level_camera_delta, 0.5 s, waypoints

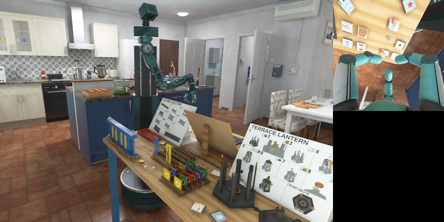R 237 388 1796, -1 100 0, -41 -1 91, 34, tips 0 -25 137, 22 13 136, -22 13 137. Base. Camera 589, 0 25 97, 100 -2 0

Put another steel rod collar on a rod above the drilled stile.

R492681494502522497500t500500500i499500500m500500500 B500500500
